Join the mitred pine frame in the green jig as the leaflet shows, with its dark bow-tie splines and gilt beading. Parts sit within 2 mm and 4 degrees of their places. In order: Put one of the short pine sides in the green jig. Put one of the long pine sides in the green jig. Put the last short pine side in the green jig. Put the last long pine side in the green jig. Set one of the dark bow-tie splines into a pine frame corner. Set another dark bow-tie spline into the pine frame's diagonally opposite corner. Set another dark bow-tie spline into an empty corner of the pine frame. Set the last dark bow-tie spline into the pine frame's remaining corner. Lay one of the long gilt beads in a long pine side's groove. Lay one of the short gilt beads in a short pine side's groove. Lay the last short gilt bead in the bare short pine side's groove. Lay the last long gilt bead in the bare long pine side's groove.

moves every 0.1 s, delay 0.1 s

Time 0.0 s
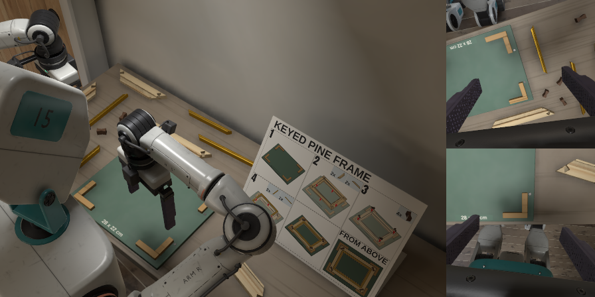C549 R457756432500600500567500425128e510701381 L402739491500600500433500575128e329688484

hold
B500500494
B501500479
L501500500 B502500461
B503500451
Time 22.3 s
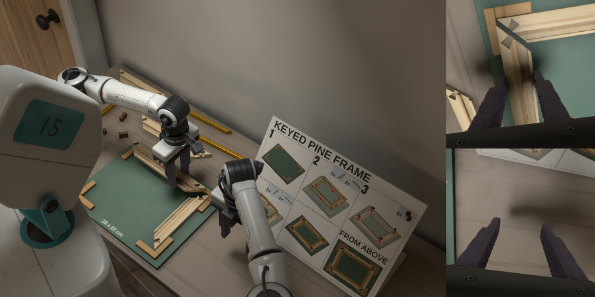C549 R507784424500600500577500436064e519719350 L467792480497600502436500423042e403734513

hold
L502501498
L505503496
L504505497502500501500
L501507499
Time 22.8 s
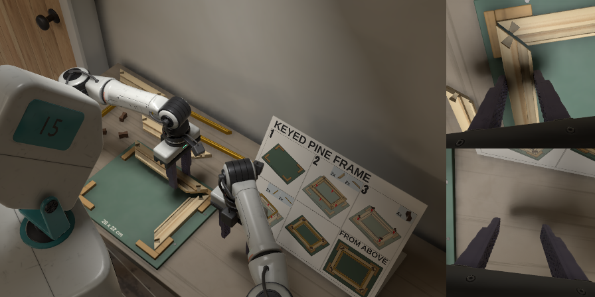C549 R507784424500600500577500436064e519719350 L469793479497600502436500423042e405735512

L500508500501500501500
L500508500501500501500
L500508500
L500507500
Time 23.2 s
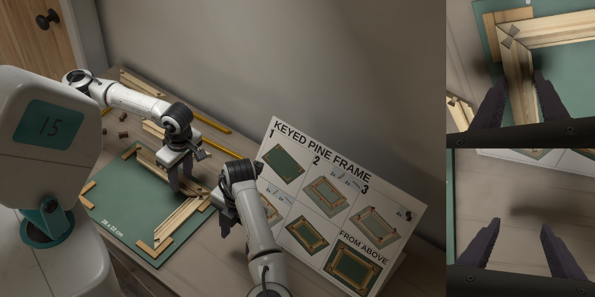C549 R507784424500600500577500436064e519719350 L469796479496600504436501423042e406736512

L502505500
L503504500
L502505500499500500500
L501506500498500498500
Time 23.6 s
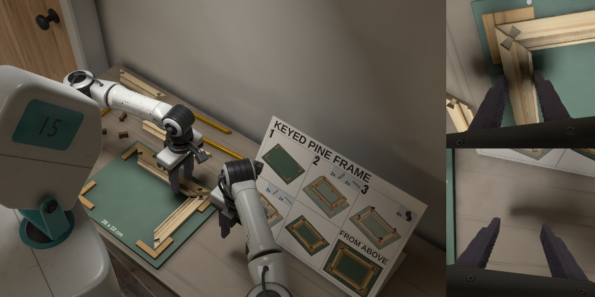C549 R507784424500600500577500436064e519719350 L469797479496600504436500423042e407736512

L501507500498500497500
L501508500497500497500
L500509501497500498500
L500510501498500498500
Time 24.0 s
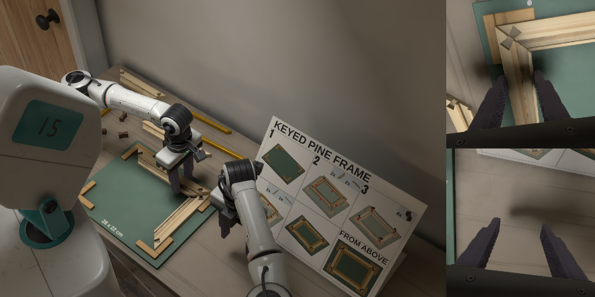C549 R507784424500600500577500436064e519719350 L470797479499600502436501423042e404737513

L500511501
L500512501
hold
hold
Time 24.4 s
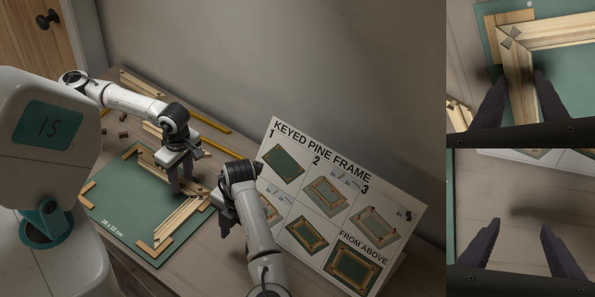C549 R507784424500600500577500436064e519719350 L470797479501600501436501423042e403737513

L499508501
L499504501
L499497501
L499491502
L498487502
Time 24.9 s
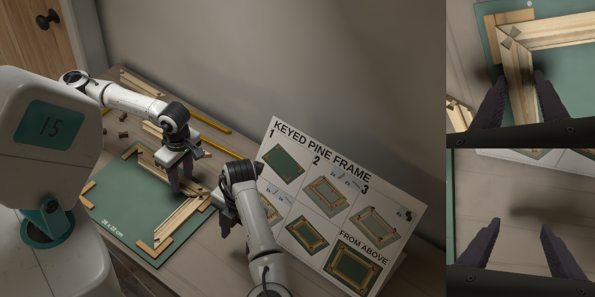C549 R507784424500600500577500436064e519719350 L469796479500600500436500423042e403736513

L496489502501500501500
L495493503502500502500
L495497503501500502500
L496499502501500502500
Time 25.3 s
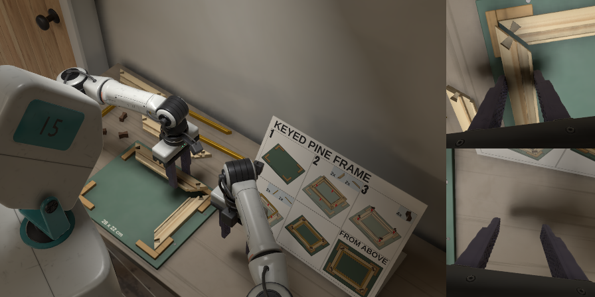C549 R507784424500600500577500436064e519719350 L468792481499600502436501423042e402735513

hold
hold
hold
L503502498502500502500
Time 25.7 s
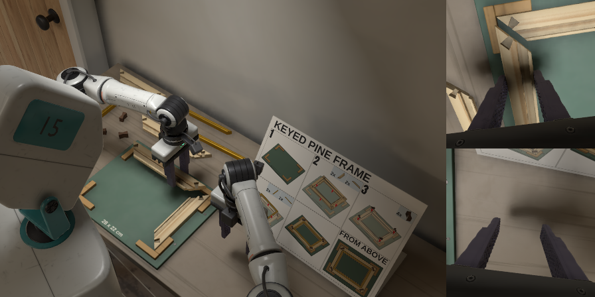C549 R507784424500600500577500436064e519719350 L467792481497600503436500423042e403734513

L505504496505500505500
L504506497505500505500
L502508499503500503500
L500509500
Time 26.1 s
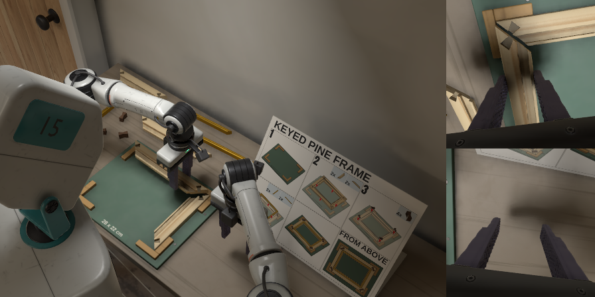C549 R507784424500600500577500436064e519719350 L469794480492599508436501423042e409735511

L500508500501500501500
L500506499
L501505499
L503503499
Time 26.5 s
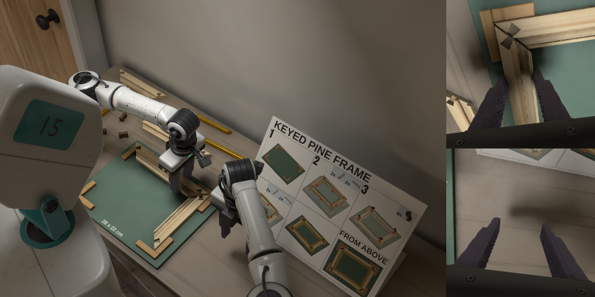C549 R507784424500600500577500436064e519719350 L469797480490599509436501423042e410736510

L504502499
L502502499499500499500
L501502499498500498500
L501502500498500497500
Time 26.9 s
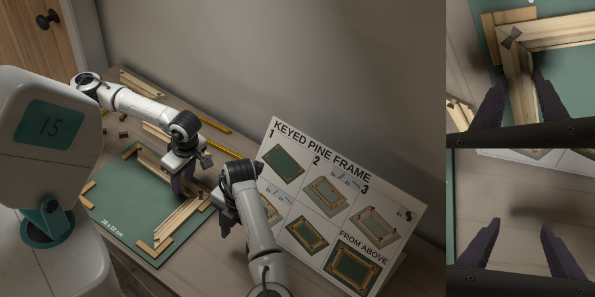C549 R507784424500600500577500436064e519719350 L469798480491599508437501423042e410737511

L501502500498500497500
L500502500498500498500
L500502500498500498500
L500502500
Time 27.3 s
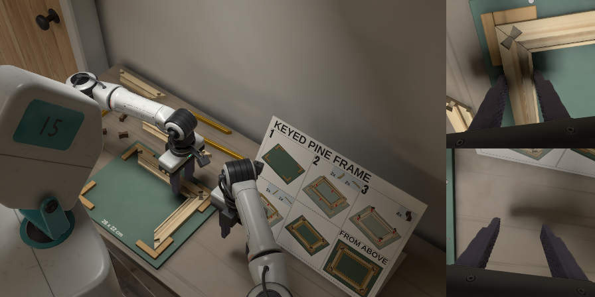C549 R507784424500600500577500436064e519719350 L470799480495600505437501423042e407738512

L500502500
L500502500
hold
hold
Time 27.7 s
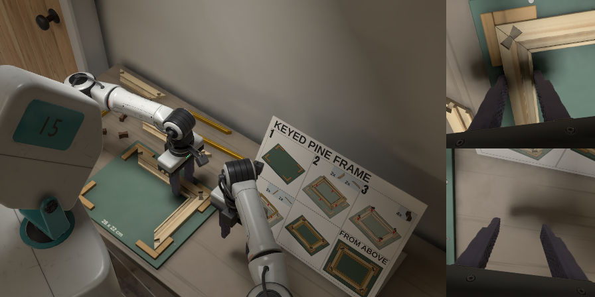C549 R507784424500600500577500436064e519719350 L470800480495600505436501423042e406738512

L500501500500500500522
hold
hold
hold
hold
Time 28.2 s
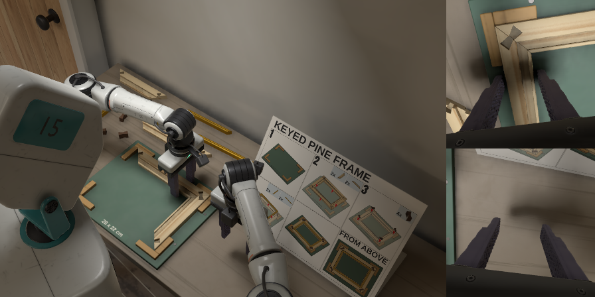C549 R507784424500600500577500436064e519719350 L470800480495600504436500423063e406738512

hold
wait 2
L499489501
L498478504
L493473518
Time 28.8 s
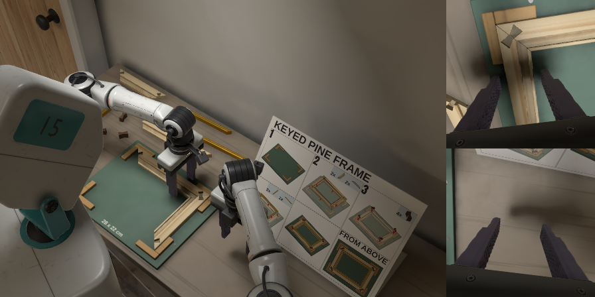C549 R507784424500600500577500436064e519719350 L469795480495600504436501423064e406736512

L487475535500500500533
L481482547499500499500
L478489552
L477495555
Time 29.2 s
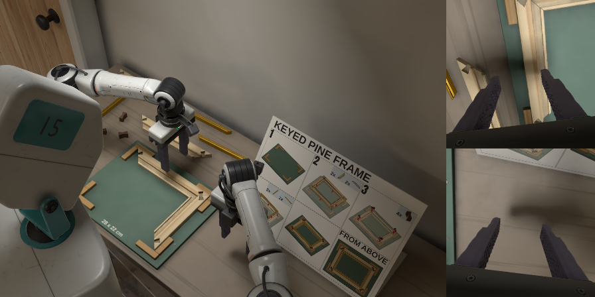C549 R507784424500600500577500436064e519719350 L462787499497600503436501423087e392733516

L478498556500500500500e468497503
L478498555e471496501
L477498555500500499500
L478499556
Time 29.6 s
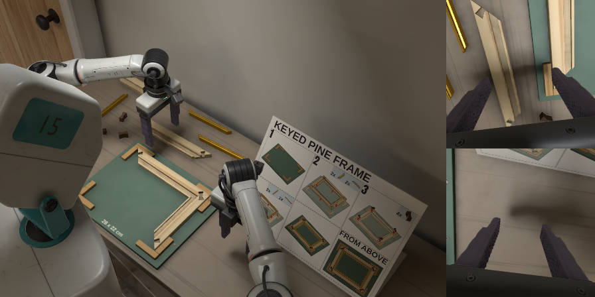C549 R507784424500600500577500436064e519719350 L452786524498600502436500423097e380732517

L478498556500500499500
L478498555
L478498555500500500500
L478498556500500500500
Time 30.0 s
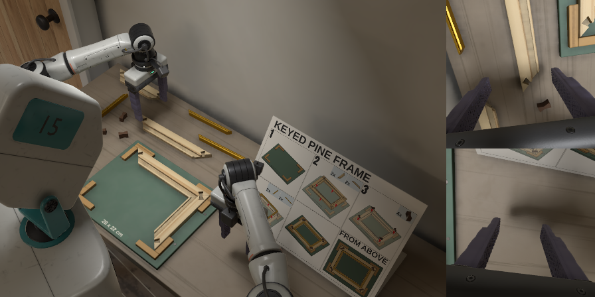C549 R507784424500600500577500436064e519719350 L442785549498600501436499423097e376732517

L479498555500500499500
L481499552
L483500547
L487504534501500500500
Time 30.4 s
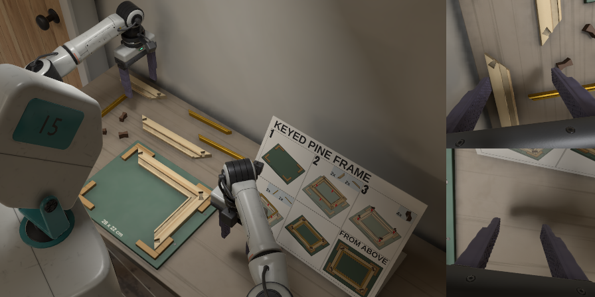C549 R507784424500600500577500436064e519719350 L433785570500600499437499423097e381730517

L493508521
L498507511
hold
hold
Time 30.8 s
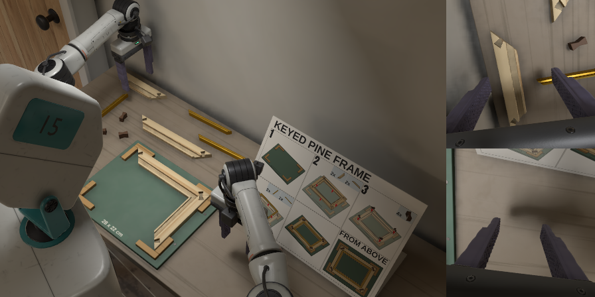C549 R507784424500600500577500436064e519719350 L430787578500600500437500423097e389729516

hold
L500509500
L500520500
L500526500
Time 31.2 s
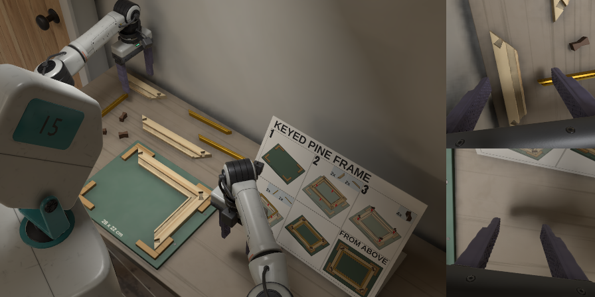C549 R507784424500600500577500436064e519719350 L430791578500600500437500423097e388731516

L500527500
L501523500
L501517500
L500509500
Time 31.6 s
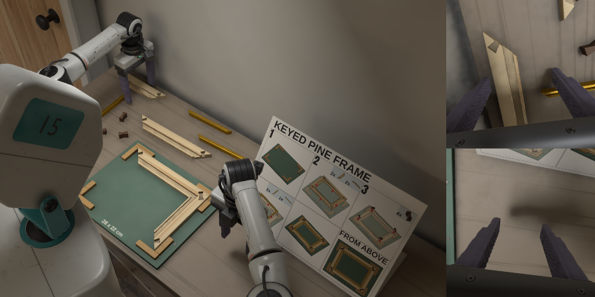C549 R507784424500600500577500436064e519719350 L431802578500600500437500423097e388736516

hold
L500500500
L500500500500500500460
L500500500500500500460
L500500500500500500460
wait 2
